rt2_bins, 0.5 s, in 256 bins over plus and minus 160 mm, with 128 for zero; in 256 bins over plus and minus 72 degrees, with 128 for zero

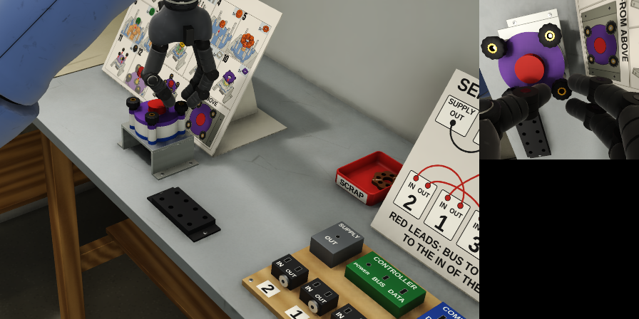R 644 -57 136, 0 0 -100, 93 -37 0, 16, tips 0 -20 177, 15 19 178, -15 19 178. Camera -159 -977 832, 60 57 -56, 71 -70 5

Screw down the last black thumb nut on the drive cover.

0 128 128 125 128 128 125 255 128 134 127 128 123 127 128 123 127
